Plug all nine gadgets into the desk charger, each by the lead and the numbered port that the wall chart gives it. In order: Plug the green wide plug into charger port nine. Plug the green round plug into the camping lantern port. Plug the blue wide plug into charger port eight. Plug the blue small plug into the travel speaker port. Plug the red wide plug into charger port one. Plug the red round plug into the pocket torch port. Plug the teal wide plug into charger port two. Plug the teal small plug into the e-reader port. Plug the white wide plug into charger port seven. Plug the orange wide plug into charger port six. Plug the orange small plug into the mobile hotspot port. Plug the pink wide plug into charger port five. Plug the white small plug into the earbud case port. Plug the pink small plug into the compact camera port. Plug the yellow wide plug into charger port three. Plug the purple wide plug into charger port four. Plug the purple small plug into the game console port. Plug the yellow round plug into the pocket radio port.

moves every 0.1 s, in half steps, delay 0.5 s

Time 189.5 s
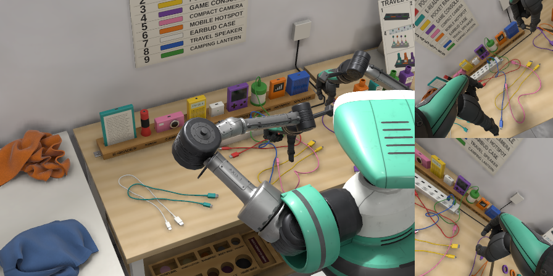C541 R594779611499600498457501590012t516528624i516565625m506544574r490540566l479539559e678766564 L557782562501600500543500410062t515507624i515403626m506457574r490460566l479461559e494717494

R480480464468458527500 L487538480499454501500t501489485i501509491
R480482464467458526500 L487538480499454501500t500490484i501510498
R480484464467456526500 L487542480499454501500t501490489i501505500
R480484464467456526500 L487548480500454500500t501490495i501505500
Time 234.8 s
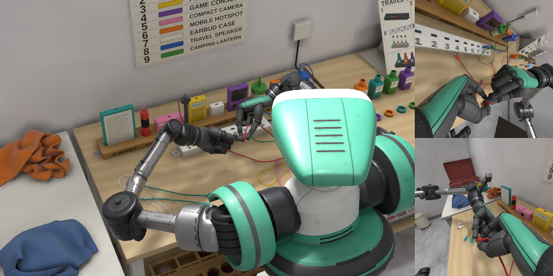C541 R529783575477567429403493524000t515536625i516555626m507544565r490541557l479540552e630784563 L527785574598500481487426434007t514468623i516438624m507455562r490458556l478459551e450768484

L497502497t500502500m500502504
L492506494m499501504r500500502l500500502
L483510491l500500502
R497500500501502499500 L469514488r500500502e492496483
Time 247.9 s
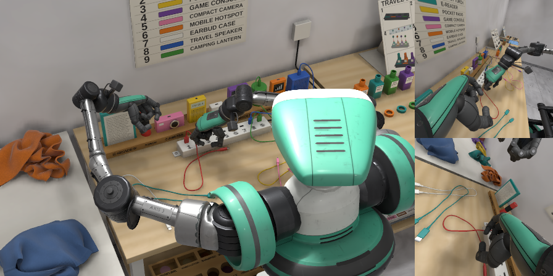C541 R499804581501600500401501515009t517530607i518564608m506543574r490540566l478539559e610759573 L465764565563570467454499411016t517476606i517434607m506456573r490460566l479461559e447753484

Rt500500501i500501501m500500501 Li500499500m499500500r500500501l500500501
Lm500500501r500500501l500500501
Ri500501501
R501500499
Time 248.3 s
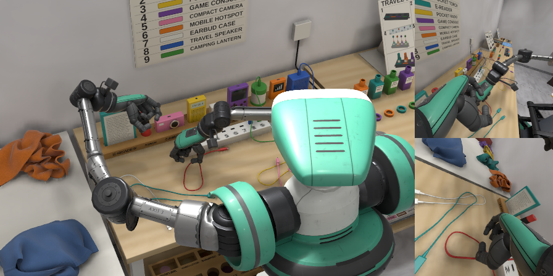C541 R485813573500600500401500510007t518531606i518561607m506544573r490540565l479539559e595763569 L466760560564567462449500414013t517473606i517434608m506456574r490460566l479461559e447753483

R500506500
R500516500
R497528500
R496536501
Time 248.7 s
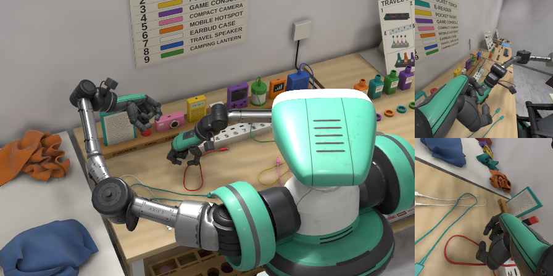C541 R484814573499600500401499511007t518531607i518562608m506543574r490540566l479539559e592764568 L466759560564567462449500414011t517472606i518434608m506457574r490460567l479461560e446753482

R496540501
R499540501
R500534500
R500526500
R500516500
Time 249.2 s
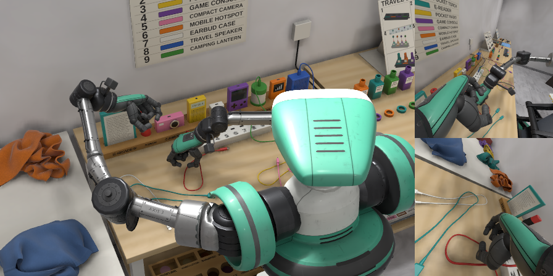C541 R484817573499600500401499511007t518531607i518562608m506543574r490540566l479539559e592765568 L466759560564567462449500414012t517472606i518434608m506457575r490460567l479461560e446753483

R500508500
hold
hold
R500508500t500503500i500498501
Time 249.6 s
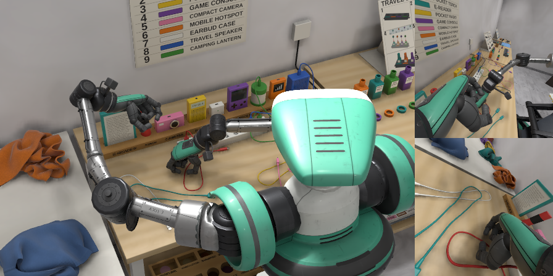C541 R483825573499600500401499511007t518531607i518562608m506543574r490540566l479539559e591769566 L466759560564567462449500414012t517472606i518434608m506457575r490460567l479461560e446753483

R500510500t500505500i500496501
Ri500496500
Rt500503500i500495500
hold
Rt500501500i500496501
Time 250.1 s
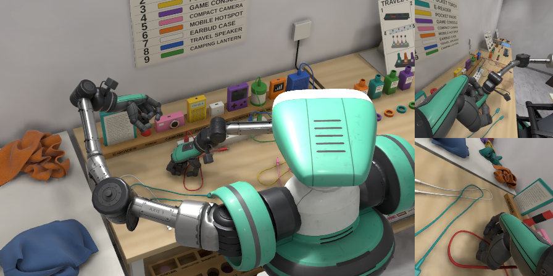C541 R483827573499600500401499511007t518531606i518562607m506543574r490540566l479539559e591770566 L466759560564567462449500414012t517472606i518434608m506457575r490460567l479461560e446753483

Rt500502500i500496501
hold
Rt500503500i500496500
R506510500t500503500
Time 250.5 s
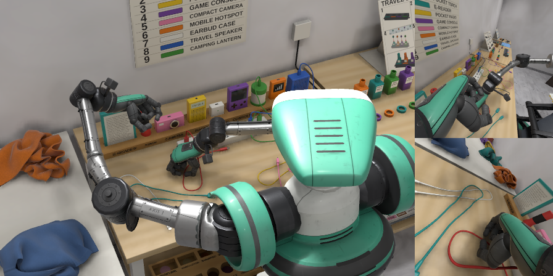C541 R482827573498600500401498511000t518536606i518558607m506543574r490540566l479539559e591770566 L466759560564567462449500414012t517472606i518434608m506457575r490460567l479461560e446753482

Rt500503500i500497500
Rt500504500i500496500
Rt500504500
R503508500t500501499i500499500
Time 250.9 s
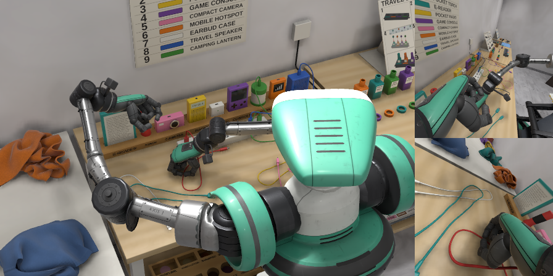C541 R482827573498600500401498511000t518538606i519554607m506543574r490540566l479539559e591770566 L466759560564567462449500414012t517472606i518434608m506457575r490460567l479461560e446753483

R503504497t501506496i501495497m500500498r500500498l500500498
R500496494t501509494i502491495m500500497r500500497
R497488491t501510494m500500497r500500497l501500497
R493480487m500500497r500500497
R492478480m500500497r500500497l501501498
R486482470m500500497r500500497l500500498e489486500
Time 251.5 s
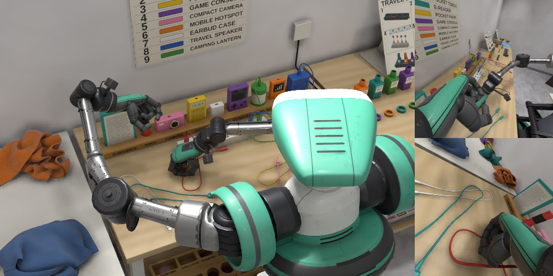C541 R482826573498600500401498511000t517540607i519553608m506543574r490540566l479539559e591770566 L466759560564567462449500414012t517472606i518434608m506457575r490460567l479461560e446753483

R482486463m500500497r500500497l500500498
R476492454i501491495m500500497l500500498
R475498450m500500497r500501497l500501498
R474500445m500500497l500501498
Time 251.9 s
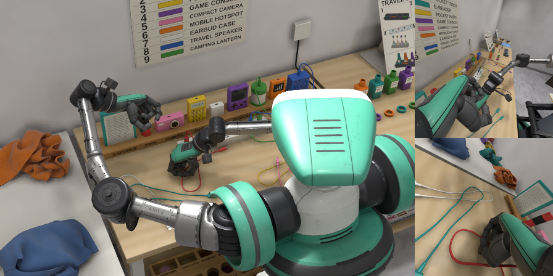C541 R482825571499600500401499511000t518539607i520553608m507543571r490540563l479539556e590769566 L466759560564567462449500414012t517472606i518434608m506457575r490460567l479461560e446753483

R474500445
R472500444m500501498r499501499l500501499
R472500444
R472500444m500501499r500501499l500501499
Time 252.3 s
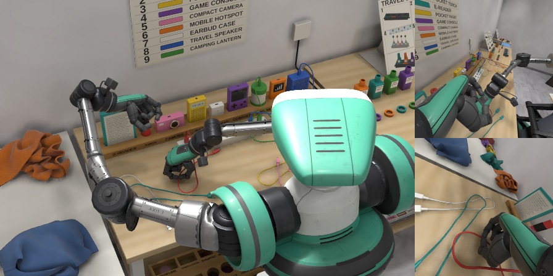C541 R478822564499600500401499511000t518539607i520553608m507544567r490540559l479540554e587767565 L466759560564567462449500414012t517472606i518434608m506457575r490460567l479461560e446753483

R474500445r500501499
R478500450
R482500457501500501500
R486500470r500501500e481494488
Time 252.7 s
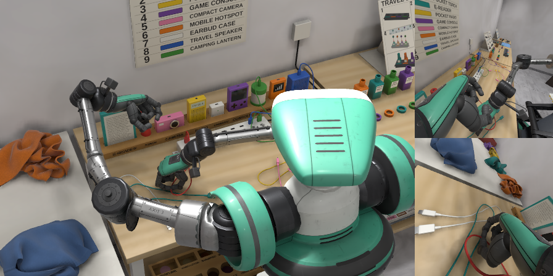C541 R473822553499600500401499510000t519539607i522552608m507544564r490541557l479541552e581768562 L466759560564567462449500414012t517472606i518434608m506457575r490460567l479461560e446753483

R489500480
hold
R499500496
hold
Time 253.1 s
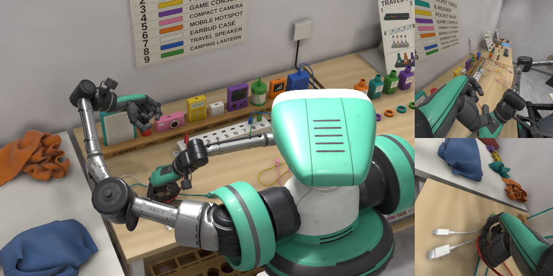C541 R468822542499600499401500510000t519539607i522552608m507545563r490542556l478542551e575769558 L466759560564567462449500414012t517472606i518434608m506457575r490460567l479461560e446753483

hold
Rt500508495i499493495m500500501l500500501
Rt499499500i498501498m500499505r500498504l500500503
Rt499489501i498513500m500499509r500497508l501498506
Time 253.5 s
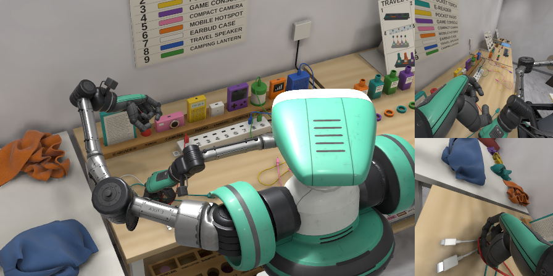C541 R465822538499600500401499510000t519539607i522552608m507545563r490543556l478542551e572768556 L466759560564567462449500414012t517472606i518434608m506457575r490460567l479461560e446753483

Rt499486500i497517500m500501508r500498505l501498507
Rt499484501i497515501m500500506r500500503
Rt500488500r500500502l500499503
Rt500493499i500502500
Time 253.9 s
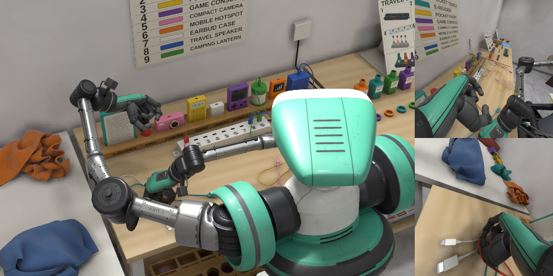C541 R465822538499600500401499510000t518539607i520552608m507545563r490543556l478542551e572768556 L466759560564567462449500414012t517472606i518434608m506457575r490460567l479461560e446753483

Rr500500502
Rr500500502
Rt500501499
Rt501502500
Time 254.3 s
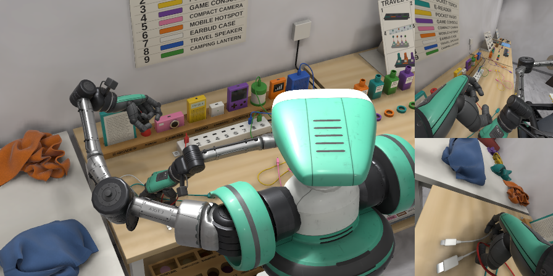C541 R465822538499600500401499510018t516524607i517569608m507544573r490541563l479540559e572768556 L466759560564567462449500414012t517472606i518434608m506457575r490460567l479461560e446753482

Rt501503500
hold
Rt500502500
Rt500502500
Rt500502500
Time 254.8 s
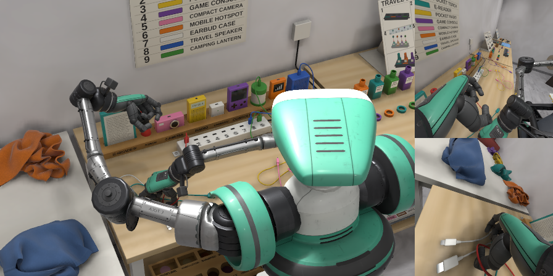C541 R465822538499600500401499510023t516519606i517570608m507544574r490540566l479539560e572768556 L466759560564567462449500414012t517472606i518434608m506457575r490460567l479461560e446753482

R501498499
R501494499
R500490500
R501484501
R505482506500502500500
R512480516500508500500
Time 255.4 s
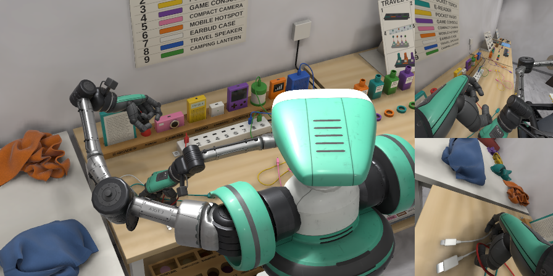C541 R465822538499600500401499510019t517523606i517570608m507544574r490540566l479539560e572768556 L466759560564567462449500414012t517472606i518434608m506457575r490460567l479461560e446753482

R520482528500512500500
R528484539500518500500
R536490551500522500500
R540492558499524499500
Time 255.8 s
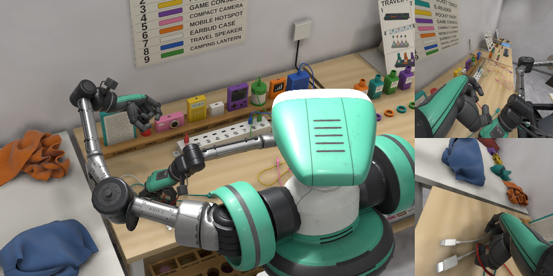C541 R465821538499600500401499510018t517524606i517570608m507544574r490540566l479539560e573767556 L466759560564567462449500414012t517472606i518434608m506457575r490460567l479461560e446753482

R542492560499526499500
R542492560500526500500e539490524
R543494558500526500500
R543494558500526500500
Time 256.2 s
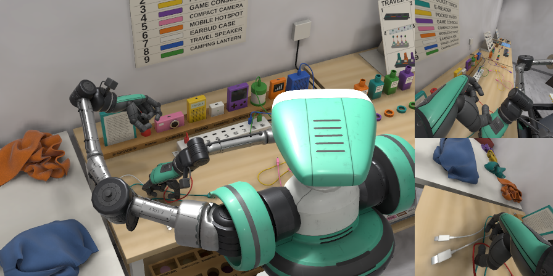C541 R469817543499600500402499518018t517524606i517570608m507544574r490540566l479539560e576766559 L466759560564567462449500414012t517472606i518434608m506457575r490460567l479461560e446753482

R540492555500524500500
R536492551501520499500
R528494539500516497500
R520496528499512499500
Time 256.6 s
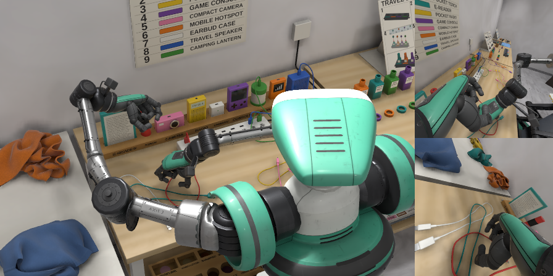C541 R477815555499600500406499535018t517524606i517570608m507544574r490540566l479539560e584765564 L466759560564567462449500414012t517472606i518434608m506457575r490460567l479461560e446753482

R511498515500508500500
hold
R501500501
hold
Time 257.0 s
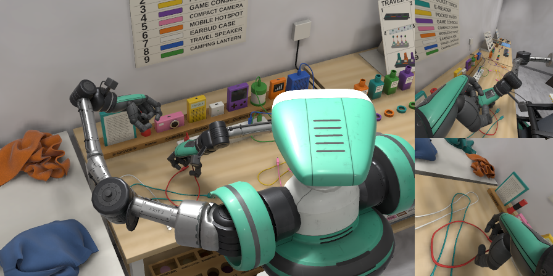C541 R486814566499600500414499550018t517524606i517570608m507544574r490540566l479539560e592765568 L466759560564567462449500414012t517472606i518434608m506457575r490460567l479461560e446753483

hold
R499500501503500497500
R496502507506502495500
R494504514510506490500
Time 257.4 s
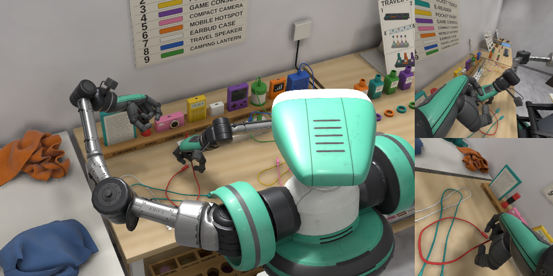C541 R488814570499600500417499556018t517524606i517570608m507544574r490540566l479539560e594765569 L466759560564567462449500414012t517472606i518434608m506457575r490460567l479461560e446753483

R494508520516508488500
R492512524522510482500
R490514528525512480500
R489514529525512480500
R489514526523510484500
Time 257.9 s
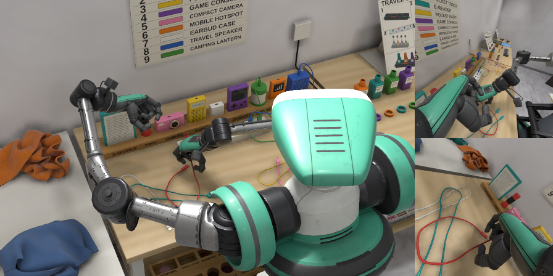C541 R488814571501600502417500556018t517524606i517570608m507544574r490540566l479539560e593764568 L466759560564567462449500414012t517472606i518434608m506457575r490460567l479461560e446753483

R492518521519508488500
R495520515513506491500
R497526508507504493500
R500528503e492524488
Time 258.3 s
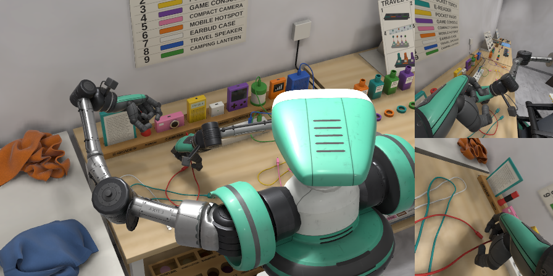C541 R487817576513598514421501562018t517524606i517570608m507544574r490540566l479539560e585762565 L466759560564567462449500414012t517472606i518434608m506457575r490460567l479461560e446753483

R500528500
R501522501
R500516500
R501510499e502514496
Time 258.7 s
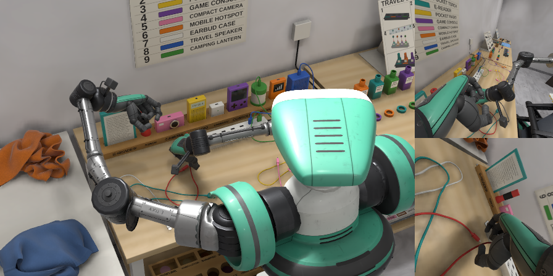C541 R485820581523594526425500566018t517524606i517570608m507544574r490540566l479539560e577762561 L466759560564567462449500414012t517472606i518434608m506457575r490460567l479461560e446753483

Rt500500501e502514496
hold
Rt501499502
hold
